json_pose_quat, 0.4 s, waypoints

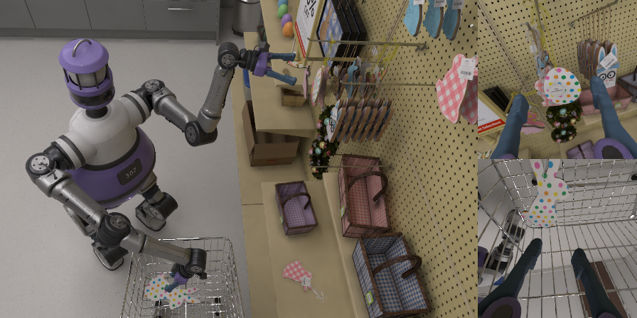R 556 -161 704, -30 -39 -87, 44 -87 23, 50. L 547 437 1441, 78 61 -14, 61 -79 0, 100. Camera 1007 -469 2306, -33 48 -81, 76 65 8
{"right": {"position": [0.556, -0.161, 0.704], "rotation": [0.165, 0.946, 0.198, -0.195], "gripper": 0.050}, "left": {"position": [0.547, 0.437, 1.441], "rotation": [0.213, -0.713, -0.243, -0.622], "gripper": 0.100}}

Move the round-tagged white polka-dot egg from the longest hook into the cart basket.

{"right": {"rotation": [0.165, 0.947, 0.198, -0.195]}, "left": {"position": [0.620, 0.493, 1.424]}}
